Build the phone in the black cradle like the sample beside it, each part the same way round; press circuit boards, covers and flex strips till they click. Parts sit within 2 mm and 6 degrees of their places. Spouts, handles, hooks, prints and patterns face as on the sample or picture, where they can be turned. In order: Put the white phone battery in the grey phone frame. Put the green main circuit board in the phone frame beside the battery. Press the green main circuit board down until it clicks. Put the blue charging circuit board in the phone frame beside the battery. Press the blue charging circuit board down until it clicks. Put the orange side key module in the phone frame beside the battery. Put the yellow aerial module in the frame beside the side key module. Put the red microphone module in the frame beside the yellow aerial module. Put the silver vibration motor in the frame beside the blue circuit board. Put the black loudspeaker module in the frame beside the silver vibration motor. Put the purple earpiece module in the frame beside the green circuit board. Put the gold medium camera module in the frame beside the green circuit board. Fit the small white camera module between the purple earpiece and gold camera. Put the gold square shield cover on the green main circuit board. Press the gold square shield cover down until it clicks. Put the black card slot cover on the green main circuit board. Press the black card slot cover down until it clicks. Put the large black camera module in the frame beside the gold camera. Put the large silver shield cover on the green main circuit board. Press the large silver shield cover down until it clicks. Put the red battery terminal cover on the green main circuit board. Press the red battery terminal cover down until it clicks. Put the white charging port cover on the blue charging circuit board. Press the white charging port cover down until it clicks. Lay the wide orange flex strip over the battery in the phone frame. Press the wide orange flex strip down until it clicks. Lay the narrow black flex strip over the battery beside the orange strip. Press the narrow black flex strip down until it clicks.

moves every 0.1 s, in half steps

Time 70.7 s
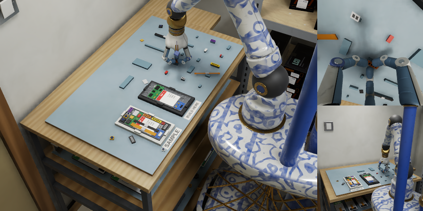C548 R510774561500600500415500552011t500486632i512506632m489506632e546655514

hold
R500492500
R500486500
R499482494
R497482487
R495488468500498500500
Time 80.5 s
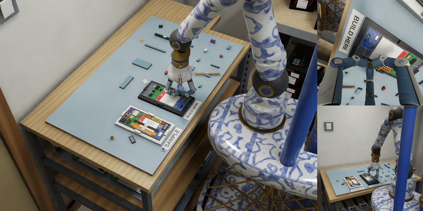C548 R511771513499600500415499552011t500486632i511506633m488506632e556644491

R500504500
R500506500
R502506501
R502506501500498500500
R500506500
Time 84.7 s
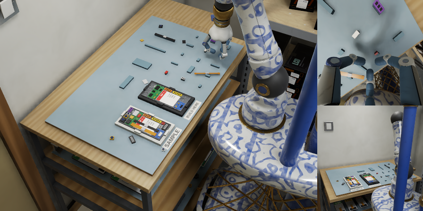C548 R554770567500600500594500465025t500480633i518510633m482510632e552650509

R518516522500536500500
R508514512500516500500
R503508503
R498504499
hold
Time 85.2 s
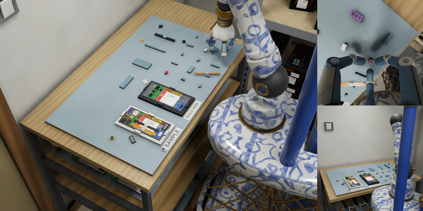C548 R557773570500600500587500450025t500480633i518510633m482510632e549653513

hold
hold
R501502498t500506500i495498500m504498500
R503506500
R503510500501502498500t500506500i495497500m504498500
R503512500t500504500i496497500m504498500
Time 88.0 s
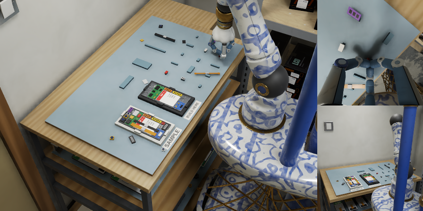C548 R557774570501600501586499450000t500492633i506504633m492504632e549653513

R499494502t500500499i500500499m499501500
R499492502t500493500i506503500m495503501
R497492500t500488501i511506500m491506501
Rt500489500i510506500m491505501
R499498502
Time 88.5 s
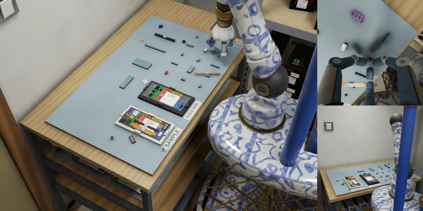C548 R557773570501600501586499450019t500481633i515509632m485509633e549653512

hold
R500500500
Rt500505500i498498500m503498500
R498502499500506500500t500506500i496497500m505497499
R500506500500512500500m505497500
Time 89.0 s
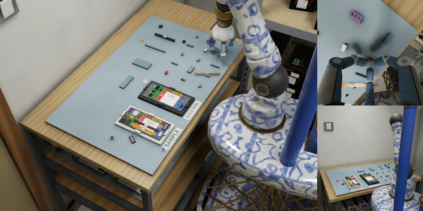C548 R556773570501600501585499447017t500484632i515508632m486508633e549653512

R500510500500516500500t500504500i496498500m505498500
R498512499500520500500t500504500i496498500m504498500
R498512499500520500500t500504500i496498500m505497500
R498508499500516500500t500504500i496498500m505497500
R500504500t500504500i496498500m505497500
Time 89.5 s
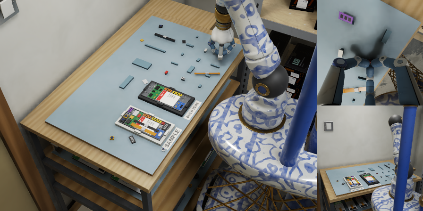C548 R556776570501600500576499435004t500490632i510505633m492504633e546655513

Rt500504500i496498500m505497500
Rt500500499i499500500m501499499
Rt500501499i498499498m502499498
hold
hold
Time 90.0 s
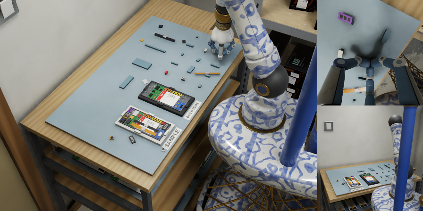C548 R556776570501600500576499435003t500490633i509505633m493504633e546655514

hold
hold
hold
R500496500
R500492500t500502499
R500492500
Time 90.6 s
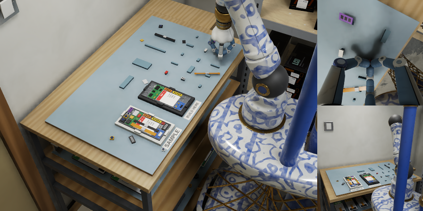C548 R556775570501600501576500435003t500490633i509505633m493504633e547654513

R499494502502500504500i498498498m503498498
R497496503508500512500
R496498505516500518500
R496500505523500526500
R493500505528500533500
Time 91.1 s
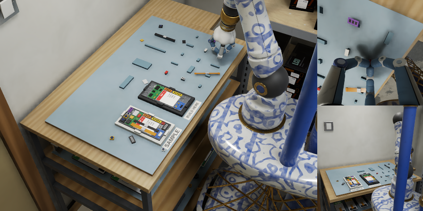C548 R555774572486598513575519436003t500490633i509505633m493504633e555651512

R495498506531500535500
R498498506529500534500
R499502504523500526500
R498504506516500518500
R499506504510500510500
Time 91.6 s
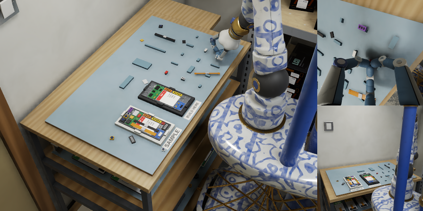C548 R553775573465588531567547443003t500490633i509505633m493504633e570648514

R500506503
R500504500
hold
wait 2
R500502500m502499498
hold
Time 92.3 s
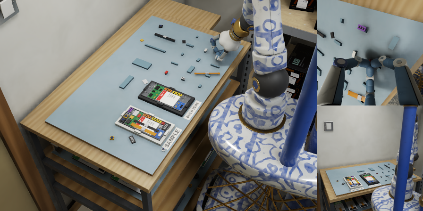C548 R553776573464587532567548443003t500490633i509505633m493504633e570649516

R501504498t500501499i498499499m501499499
R501504498498500499500
R501504498i499499499
R500504500
R500504500
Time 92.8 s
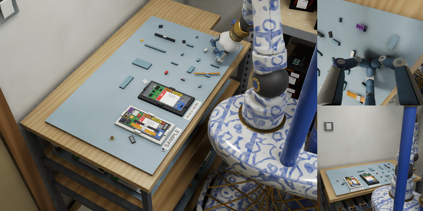C548 R554777573464588531567548443003t500490633i509505633m493504633e570649517

hold
hold
Rt500501500i499500500
Rt500501500i499500500m501500500
Rt500499500i501501500m499501500
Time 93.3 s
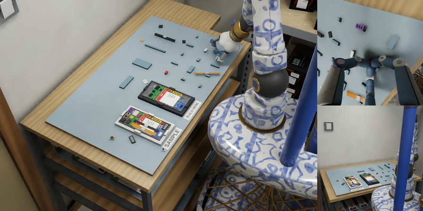C548 R554777573464588531567548443003t500490633i509505633m493504633e570649517

Rt500498500i502501500m498501500
Rt500497500i503502500m497501500
R500500500t500497500i504502501m496502501
Rt500496500i506504501m492505501
Ri506504501m492505501
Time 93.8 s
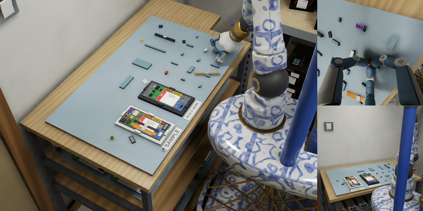C548 R554777573464588531567548443010t500486633i512506632m490506632e570649517

Ri506504501m492505501
Ri504504501m494504501
R501500498
R505498497i503504502m496503502
R507496495i502503502
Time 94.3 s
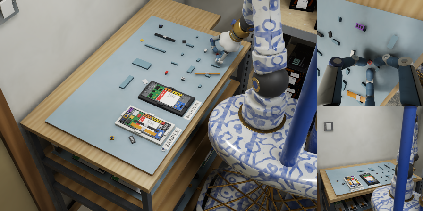C548 R554776573464588531567548443020t500484633i516509632m483509632e570649516

R507494495m499502502
R504494495498500499500
R501494498497500495500i498499500m503498500
R499496502492500491500i497498499
R496496502486500486500m503498499
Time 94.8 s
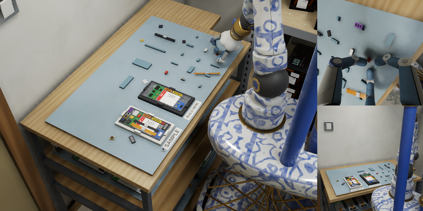C548 R555775572467590529568544441020t500484633i516510633m484509633e570648514

R495496503482500481500i498498500
R493494505480500476500i499499500
R493494505479500475500
R495494506477500474500
R496494505479502475500
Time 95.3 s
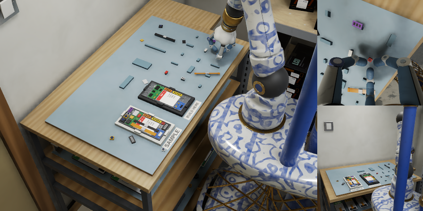C548 R554774573485598512575519436017t500484633i514509633m485509633e558650513

R497496503480502476500
R497496500485500480500
R497498503489500486500
R499498502493500492500
hold
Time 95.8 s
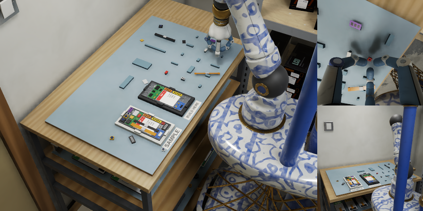C548 R554773573501600500576500435017t500484633i514509633m486509633e548654514

hold
hold
Rt500497500i502501500m498501500
R500498500t500494500i505503500m495503500
R500500500
R500502500
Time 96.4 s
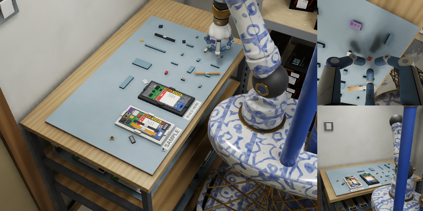C548 R554773573501600500576500435026t500479633i518511633m482511633e548654514

R500506500
R500508500
hold
R503502500
hold
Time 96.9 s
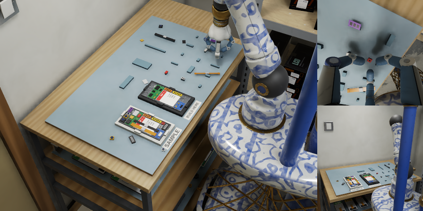C548 R554774573501600500576500435029t500478633i519511633m481511633e548655515

R500500500
Rt500504500i497498500m503498500
R500502500t500506500i495497500m504497500
R500506500t500506500m504497500
R500510500t500504500i495497500m505497500
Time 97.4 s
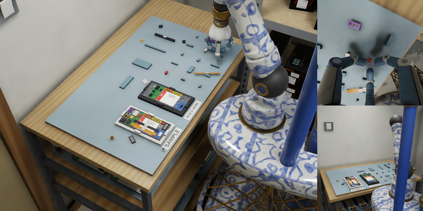C548 R554775573501600500576500435019t500483633i515509633m484509633e548655515

R500512500t500504500i495497500m505498500
R500512500t500504500i495497500m505498500
R500508500t500504500m505497500
R500504500t500501499i498499499m502499499
Ri498499499m501499499
